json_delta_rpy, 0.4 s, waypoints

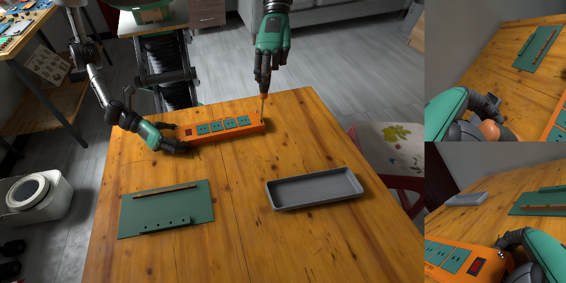R 467 48 705, -20 81 -55, 97 24 0, 68, tips 15 6 125, 23 90 125, 7 89 125, -10 43 56, -22 42 51. L 476 308 895, 3 1 -100, -91 41 -2, 24, tips 14 -27 124, 23 -65 125, 6 -67 126, -10 -43 56, -21 -38 54. Base. Camera 961 143 1237, -64 0 -77, 13 99 -10

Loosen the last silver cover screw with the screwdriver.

{"right": {"position": {"x": 0.3, "y": 0.1, "z": 0.1}, "rotation": {"roll": 0.0, "pitch": 0.0, "yaw": 0.1}, "grip": 0.55, "thumb": {"thumb_x": 1.3, "thumb_y": 30.0, "thumb_z": -3.3}, "index": {"index_x": -0.7, "index_y": -16.0, "index_z": -0.3}, "middle": {"middle_x": -0.3, "middle_y": -16.9, "middle_z": -2.9}, "ring": {"ring_x": -0.2, "ring_y": -0.6, "ring_z": -0.2}, "little": {"little_x": 0.5, "little_y": -0.4, "little_z": 0.3}}, "left": {"position": {"x": 4.5, "y": -0.4, "z": -3.3}, "rotation": {"roll": 0.7, "pitch": -0.1, "yaw": 43.8}, "grip": 0.10, "thumb": {"thumb_x": 3.0, "thumb_y": -27.2, "thumb_z": -9.2}, "index": {"index_x": -1.7, "index_y": 11.5, "index_z": -3.9}, "middle": {"middle_x": -0.5, "middle_y": 15.1, "middle_z": -5.8}, "ring": {"ring_x": -0.2, "ring_y": -0.1, "ring_z": -0.4}, "little": {"little_x": 0.8, "little_y": -0.1, "little_z": 0.1}}, "base": {"forward": -0.1, "left": -0.1, "turn_left": 0.0}}
